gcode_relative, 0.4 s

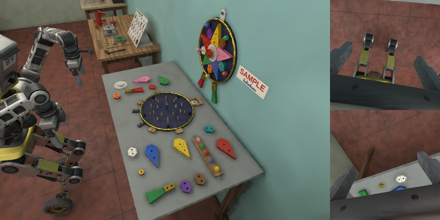R 344 -312 292, 0 0 -100, 0 100 0, 110. L 402 16 334, 0 0 -100, 0 -100 0, 110. Base. Camera 662 -875 900, 15 70 -70, 98 -21 0

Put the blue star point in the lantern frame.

T1 G91 G1 X-0.4 Y0.0 Z0.2
M100 (base) 109.0 -1.4 -0.8
